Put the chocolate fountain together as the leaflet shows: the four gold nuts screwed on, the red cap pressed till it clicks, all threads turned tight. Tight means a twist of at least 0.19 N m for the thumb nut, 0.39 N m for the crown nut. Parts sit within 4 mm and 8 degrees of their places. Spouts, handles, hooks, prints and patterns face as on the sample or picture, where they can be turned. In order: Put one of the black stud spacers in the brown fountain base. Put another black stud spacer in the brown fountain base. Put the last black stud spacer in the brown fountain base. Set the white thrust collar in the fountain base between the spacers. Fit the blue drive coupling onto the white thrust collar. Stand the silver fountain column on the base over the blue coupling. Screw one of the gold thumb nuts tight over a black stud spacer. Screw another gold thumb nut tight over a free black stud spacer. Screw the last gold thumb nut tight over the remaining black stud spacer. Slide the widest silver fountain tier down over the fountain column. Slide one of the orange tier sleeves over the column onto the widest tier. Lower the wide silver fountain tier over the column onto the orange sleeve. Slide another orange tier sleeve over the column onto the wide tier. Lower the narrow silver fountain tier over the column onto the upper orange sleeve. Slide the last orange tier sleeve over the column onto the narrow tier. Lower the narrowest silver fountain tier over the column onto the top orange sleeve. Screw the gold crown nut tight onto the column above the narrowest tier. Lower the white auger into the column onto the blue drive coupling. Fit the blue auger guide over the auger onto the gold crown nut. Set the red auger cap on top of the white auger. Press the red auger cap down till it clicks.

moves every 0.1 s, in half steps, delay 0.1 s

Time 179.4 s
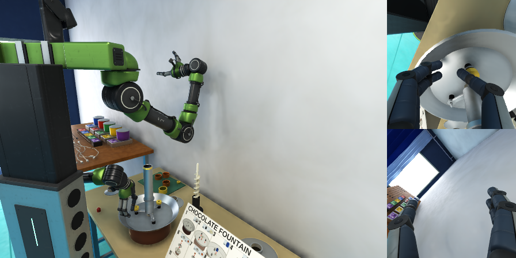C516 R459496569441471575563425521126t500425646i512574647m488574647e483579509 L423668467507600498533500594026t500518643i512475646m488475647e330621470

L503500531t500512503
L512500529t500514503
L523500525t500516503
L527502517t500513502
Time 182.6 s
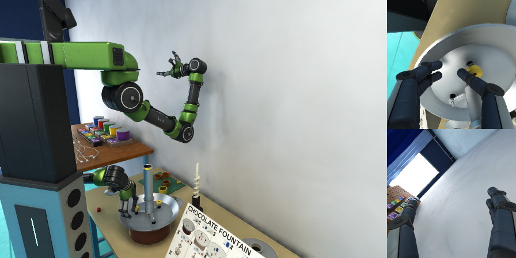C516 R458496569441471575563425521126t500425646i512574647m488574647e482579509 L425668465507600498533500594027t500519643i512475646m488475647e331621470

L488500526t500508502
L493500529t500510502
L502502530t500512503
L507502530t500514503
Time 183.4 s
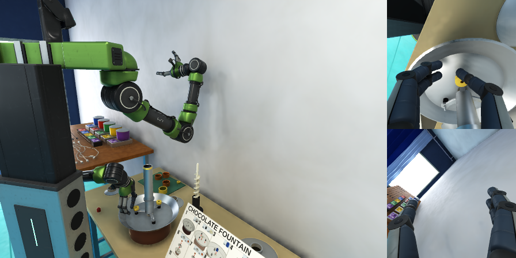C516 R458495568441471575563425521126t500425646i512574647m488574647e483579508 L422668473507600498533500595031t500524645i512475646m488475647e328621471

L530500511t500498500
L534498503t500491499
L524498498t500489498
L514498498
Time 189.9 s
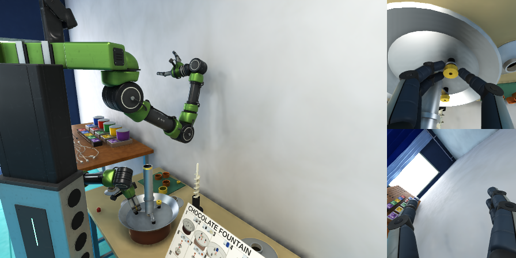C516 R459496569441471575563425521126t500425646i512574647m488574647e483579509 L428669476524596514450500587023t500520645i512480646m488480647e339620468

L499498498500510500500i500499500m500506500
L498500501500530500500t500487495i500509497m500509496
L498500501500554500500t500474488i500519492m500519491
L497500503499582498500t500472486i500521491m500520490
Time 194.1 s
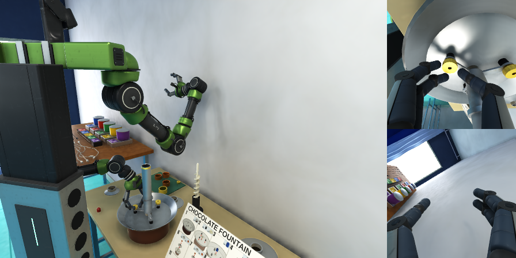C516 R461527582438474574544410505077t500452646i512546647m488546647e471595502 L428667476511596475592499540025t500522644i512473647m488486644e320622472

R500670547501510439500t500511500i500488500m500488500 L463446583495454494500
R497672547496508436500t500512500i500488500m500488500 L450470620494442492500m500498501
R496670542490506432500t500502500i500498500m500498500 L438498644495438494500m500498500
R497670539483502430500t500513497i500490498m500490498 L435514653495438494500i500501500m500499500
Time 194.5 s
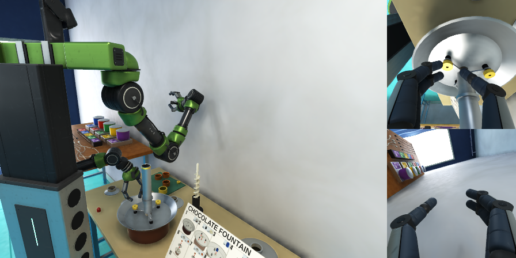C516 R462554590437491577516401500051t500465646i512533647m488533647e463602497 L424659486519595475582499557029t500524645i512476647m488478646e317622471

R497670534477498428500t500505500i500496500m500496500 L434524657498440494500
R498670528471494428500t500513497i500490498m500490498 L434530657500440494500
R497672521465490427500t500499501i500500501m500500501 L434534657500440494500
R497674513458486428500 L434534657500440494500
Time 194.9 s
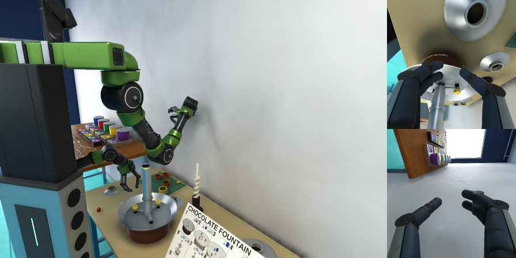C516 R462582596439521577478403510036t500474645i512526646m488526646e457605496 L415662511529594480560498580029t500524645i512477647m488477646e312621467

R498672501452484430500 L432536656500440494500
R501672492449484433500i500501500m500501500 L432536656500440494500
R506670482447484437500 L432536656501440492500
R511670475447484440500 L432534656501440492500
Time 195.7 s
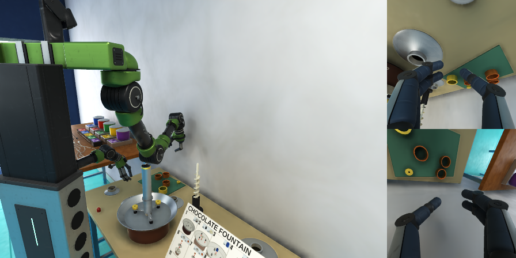C516 R464638593466586538421452538038t500472645i512527647m488527647e445607500 L395673559543590502501497600029t500524645i512477647m488477646e320622470

R529666476474468447500 L473512559500478497500
R530656477479468450500 L486506530502488499500
R530630483487470456500
R525600487492476465500
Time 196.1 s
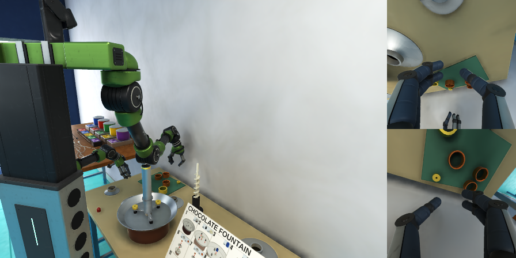C516 R470664589489598518406483530038t500472645i512527647m488527647e440607499 L390675571544590508486498599029t500524645i512477647m488477646e323622475

R519564492496484477500
hold
hold
hold
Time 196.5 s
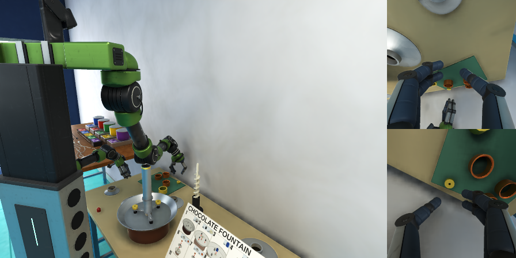C516 R473678587502599514402499519038t500472645i512527647m488527647e439608499 L390675572544589509485497599029t500524645i512477647m488477646e323622475

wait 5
R500498500
hold
hold
hold
hold
R500504497e501504504 L499506498e501506502
R500518497e501516504 L499518498e501520502
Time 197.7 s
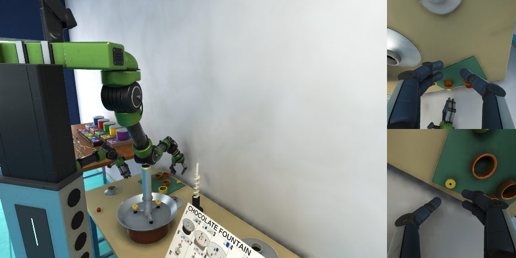C516 R474678588502599514402500519038t500472645i512527647m488527647e439608499 L390675572544589509485497599029t500524645i512477647m488477646e323622475

R500532497e501532504 L499532498e501534502
R499536498e501538504 L499538498e501540502
R500528500e501530504 L499530498e501534502
hold
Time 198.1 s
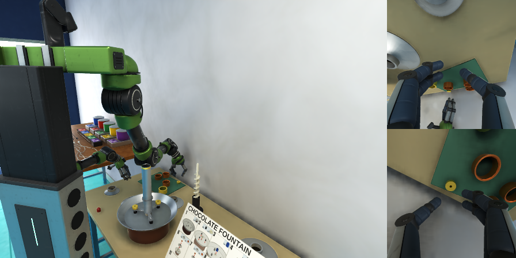C516 R474681587502599514402500519038t500472645i512527647m488527647e439611499 L390679571544589509485497599029t500524645i512477647m488477646e323625475

hold
hold
hold
R499512493t500504500i500496500m500496500
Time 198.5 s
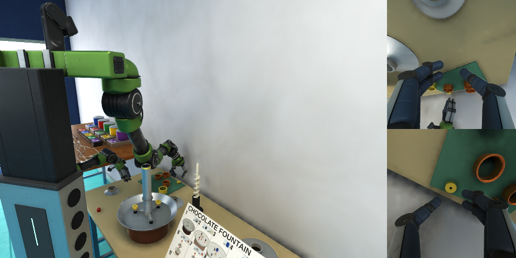C516 R474684588502599514402500519038t500472645i512527647m488527647e439614499 L390681571544589509485497599029t500524645i512477647m488477646e323628475

R501526492t500503499i500498499m500498499
R499544490t500503500i500497500m500497500
R501552492t500503500i500498500m500498500
R500550494499500498500t500506498i500495499m500495499
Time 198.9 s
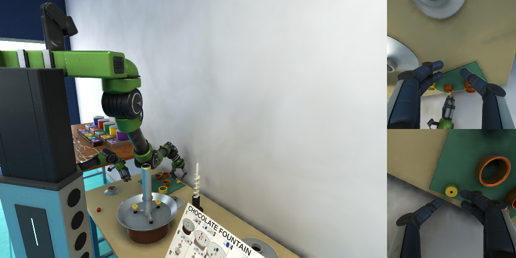C516 R474689587502599514402500519032t500475645i512524646m488524646e439614499 L390682572544589509485497599029t500524645i512477647m488477646e323628475

R499540496t500501500i500499500m500499500
R497526497
Rt500497501
hold
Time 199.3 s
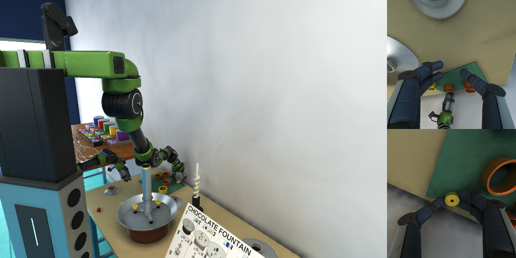C516 R474695586503599513402500519028t500477645i512522646m488522646e439613501 L390682572544589509485497599029t500524645i512477647m488477646e323628475

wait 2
Rt500503500i500497500m500497500
R502500499t500504500i500496500m500496500
hold
Rt500504500i500496500m500496500
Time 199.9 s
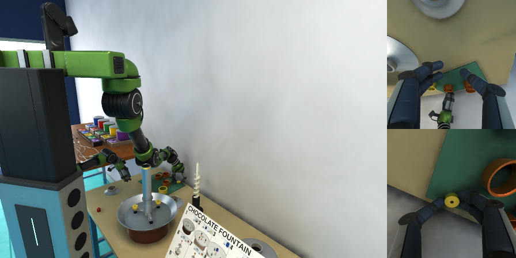C516 R474696586503599513402500519025t500479645i512520646m488520646e439612502 L390682572544589509485497599029t500524645i512477647m488477646e323628475

Rt500504500i500496500m500496500
R499496498t500499500i500496500m500501500
R499488498i500496500
R499478498t500503499i500499499m500498499
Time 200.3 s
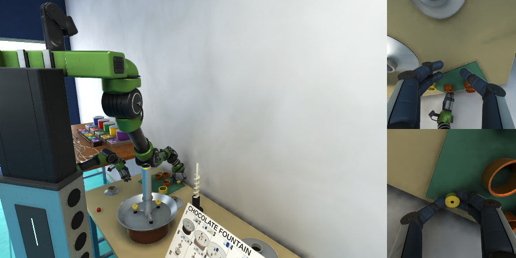C516 R474695586503599513402500519022t500479646i512517647m488519647e439612502 L390682571544589509485497599029t500524645i512477647m488477646e323628475

R499470498t500509498i500497499m500494499
R497468497t500508498
R497476497t500504499i500499500m500497500
Rt500502500i500498500m500498500
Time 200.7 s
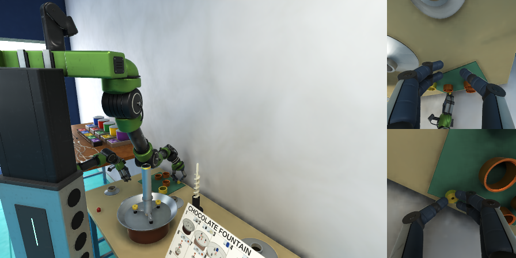C516 R474691586503599513402501519012t500486644i512515646m488515646e439613500 L390682572544589509485497599029t500524645i512477647m488477646e323628475

Rt500501502i500497501m500497501
hold
Rt500502502i500497501m500497501
Rt500504500i500495500m500495500
Rt500505500i500495500m500495500
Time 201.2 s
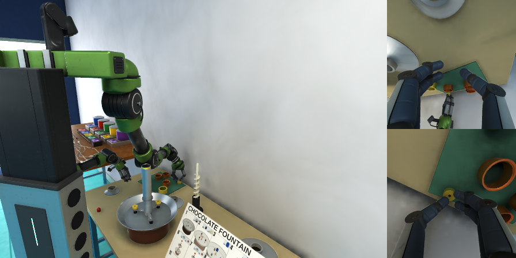C516 R474691586503599513402501519008t500487645i512512647m488513647e439614500 L390682572544589509485497599029t500524645i512477647m488477646e323628475

Rt500499500i500502500m500502500
R499492498t500488500i500512500m500512500
R499484498t500481500i500519500m500518500
R499476498
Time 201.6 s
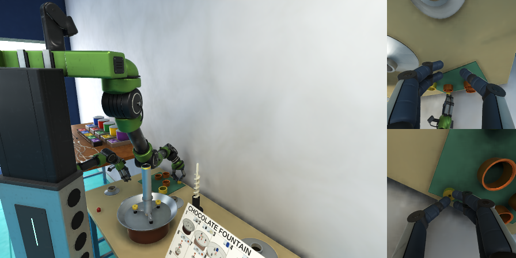C516 R474690586503599513402501519007t500487646i512512647m488512647e439614500 L390682572544589509485497599029t500524645i512477647m488477646e323628475

R500472497
R500472497i500504500
R500472497
R499480498
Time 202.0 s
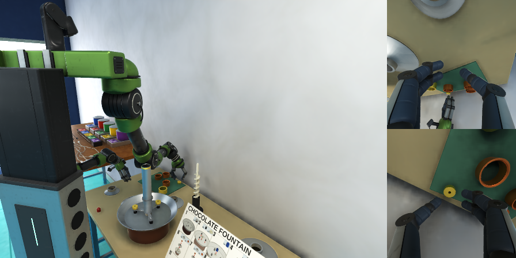C516 R474687586503599513402500519037t500472646i512527647m488526647e439614499 L390682572544589509485497599029t500524645i512477647m488477646e323628475

hold
R499494498
hold
hold
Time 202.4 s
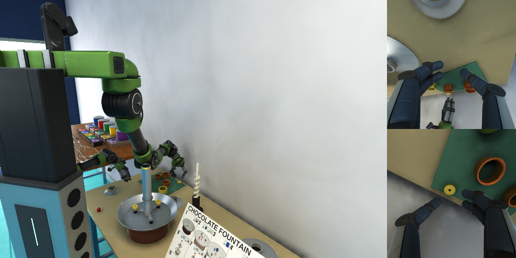C516 R474684586503599513402500519038t500472646i512527647m488527647e439614498 L390682571544589509485497599029t500524645i512477647m488477646e323628475

hold
R503510497t500501500i500499500m500499500
R506524495t500505499i500496499m500497499
R509540495t500504500i500496500m500496500
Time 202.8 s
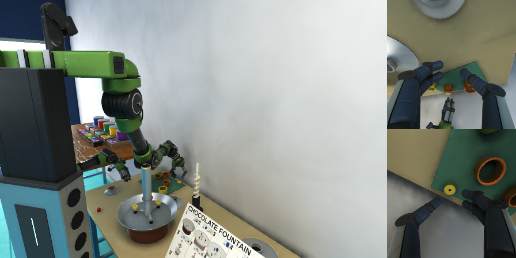C516 R474685586503599513402500519038t500472646i512527647m488527647e439614498 L390682571544589509485497599029t500524645i512477647m488477646e323628475

R506552495501500502500t500503499i500497499m500497499
R503550497t500506498i500495499m500494499
R500540497t500502500i500499500m500499500
R499524498t500505499i500497499m500497499
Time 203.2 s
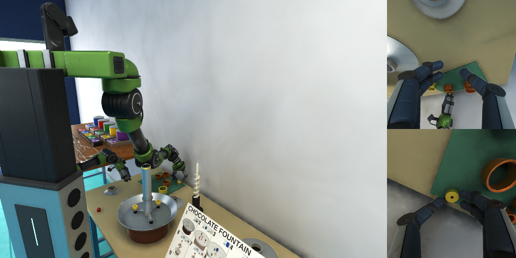C516 R475692586503599513402500519030t500476645i512523646m488523646e440613500 L390682572544589509485497599029t500524645i512477647m488477646e323628475

Rt500497501i500501501m500502501
hold
Ri500502501
hold
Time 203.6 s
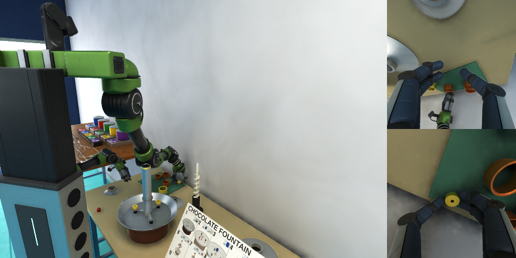C516 R475695586502599514402500519028t500477645i512522646m488522646e440613501 L390682572544589509485497599029t500524645i512477647m488477646e323628475

hold
R500500497t500504500i500495500m500495500
hold
R500502497i500495500m500495500
Rt500504500i500495500m500495500
Rt500499500i500495500m500499500
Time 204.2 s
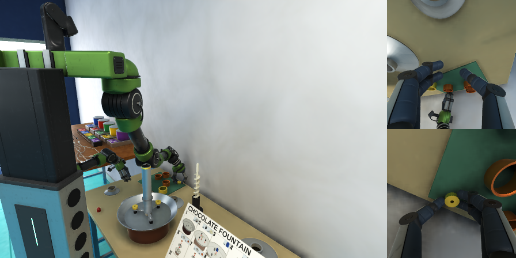C516 R475695586502599514402500519022t500479645i512518647m488519647e440613501 L390682571544589509485497599029t500524645i512477647m488477646e323628475

R499496498i500495500
R499488498t500503499i500498499m500497499
R499478498t500509497i500497498m500494498
R499470498t500508498i500498498m500495498
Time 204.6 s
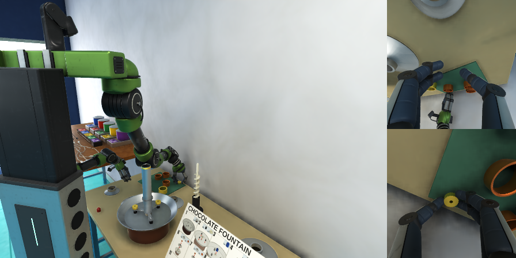C516 R475695586502599514402500519021t500478645i512516647m488518647e440613501 L390682572544589509485497599029t500524645i512477647m488477646e323628475

R499466498t500505499
R499474498t500505499i500496499
Rt500506498i500495498m500494498
Rt500508497m500493498
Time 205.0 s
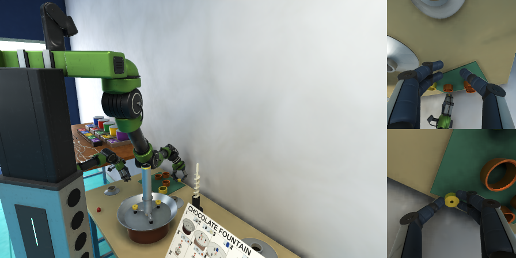C516 R475691586502599514402500519020t500480645i512516646m488517646e439614499 L390682571544589509485497599029t500524645i512477647m488477646e323628475

Rt500509497i500494498
Rt500509497i500493498m500492497
Rm500491497
R499496498
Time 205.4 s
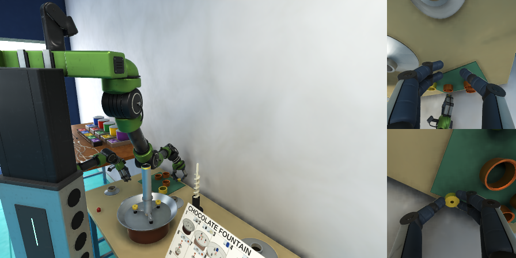C516 R475690586502599514402500519019t500481645i512516646m488517646e439614499 L390682572544589509485497599029t500524645i512477647m488477646e323628475

R499490498e500492503 L499492498e501494502
R499478498e500480503 L499480498e501482502
R499462498e500462503 L499464498e501464502
R500446497e500450503 L499448498e501450502
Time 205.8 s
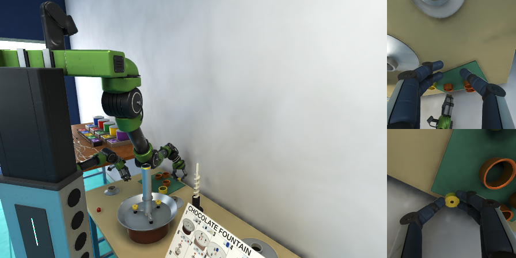C516 R475689586502599514402500519018t500481645i512516646m488517646e439613499 L390680572544589509485497599029t500524645i512477647m488477646e323627475

R500432497e500444500 L499434498e501444502
R500430497e500442500 L499430498e501442502
R499434498e501442502 L500434497e501442502
R499438498e500440503 L500438497e501442502
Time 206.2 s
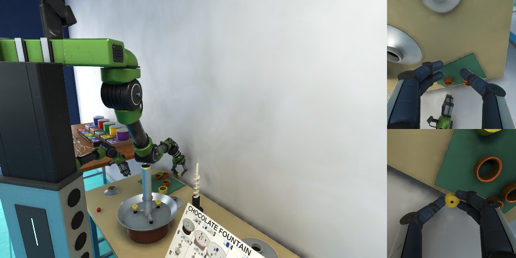C516 R475679586502599514402500519018t500481645i512516646m488517646e439606499 L390670572544589509485497599029t500524645i512477647m488477646e323619475

R499440498e500440503 L500440497e501442502
R499440498e500440503 L499440498e503442503
R499440498e500440503 L499442498e503442503
R500442497e500440503 L499444498e503442503
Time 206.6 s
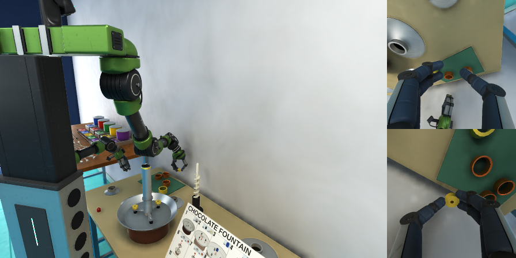C516 R475670586502599514402500519018t500481645i512516646m488517646e439597499 L390661571544590509485497599029t500524645i512477647m488477646e323610475

R500442497e500440503 L499442498e503442503
R500442497e500440503 L499442498e501442502
R499440498e500440503 L499440498e501442502
R499440498e500440503 L499442498e501442502
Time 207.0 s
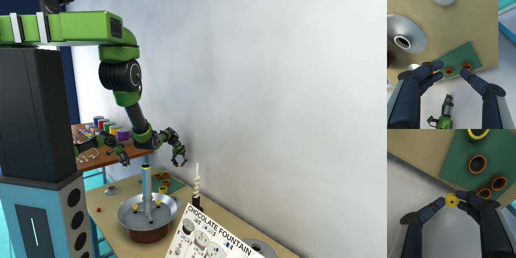C516 R475661586502599514402500519018t500481645i512516646m488517646e439588499 L390652572544589509485497599029t500524645i512477647m488477646e323601475

R499448498e501440504 L499448498e503442503
R499460498e501444507 L499462498e503448503
hold
hold
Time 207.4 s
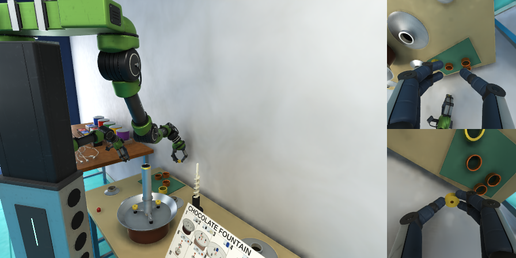C516 R475653586502599514402500519018t500481645i512516646m488517646e439579499 L390645572544590509485497599029t500524645i512477647m488477646e323593475

R499494498
hold
L500496497
hold
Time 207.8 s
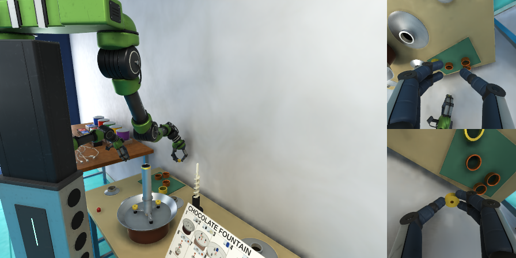C516 R475653586502599514402500519018t500481645i512516646m488517646e439576499 L390644572544589509485497599029t500524645i512477647m488477646e323590475

hold
R485496489497494503500
R471494480491486505500 L499498498
R449490467485474510500
R434488459479466512500
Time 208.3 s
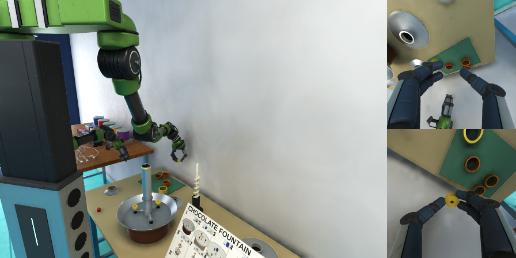C516 R474653585501599512401499517018t500481645i512516646m488517646e439577498 L390644571544590509485497599029t500524645i512477647m488477646e323590475

R431488458479466512500
R441488464482472513500
R461492475488482507500
R480494485494490505500
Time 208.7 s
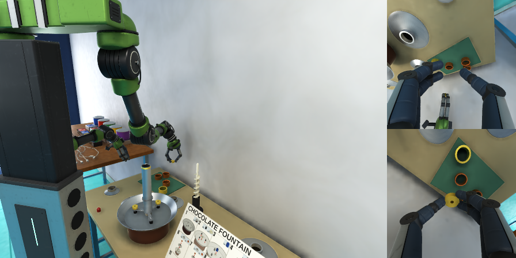C516 R464651579494600501400494500018t500481645i512516646m488517646e436580494 L390644571544589509485497599029t500524645i512477647m488477646e323590475

hold
hold
hold
hold
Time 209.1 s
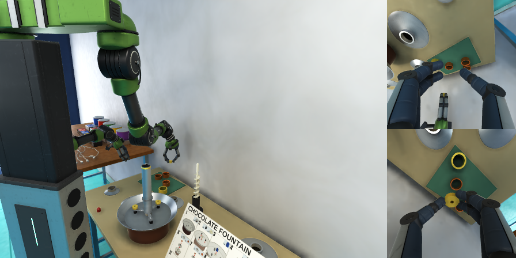C516 R461651577492600498400491496018t500481645i512516646m488517646e436580493 L390644572544589509485497599029t500524645i512477647m488477646e323590475

B498497500
B492489500
B483478500
B475467500
B468458500
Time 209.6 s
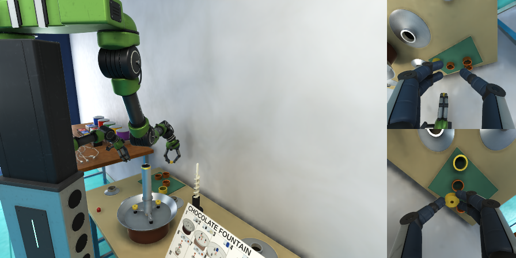C516 R463651576492600498400492496018t500481645i512516646m488517646e439581488 L391645570544589509485498599029t500524645i512477647m488477646e326590471

B464452500
B463450500
B464451499
B468456499
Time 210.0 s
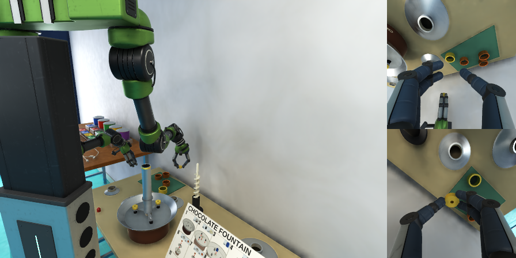C516 R481650555491600499400491496018t500481645i512516646m488517646e455581470 L410644549544590509485497599029t500524645i512477647m488477646e342590453

B473464500
B481475500
B489486500
hold
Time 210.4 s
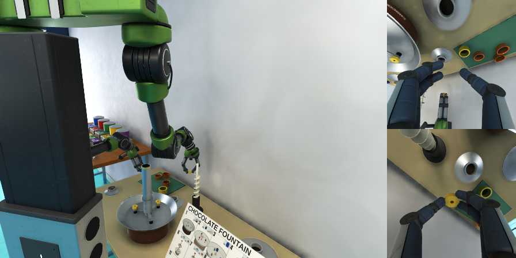C516 R495651540491600499400491496018t500481645i512516646m488517646e468580457 L424644535543590509485497599029t500524645i512477647m488477646e356590439

hold
hold
hold
hold
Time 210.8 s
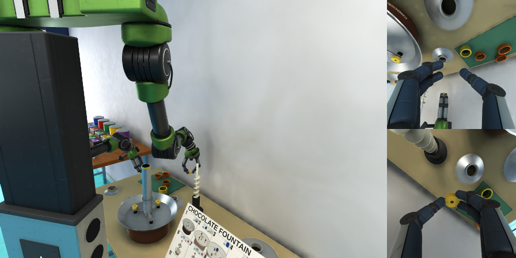C516 R495651540492600498400492496018t500481645i512516646m488517646e469580456 L423644535544589509485497599029t500524645i512477647m488477646e357590438

hold
hold
hold
hold
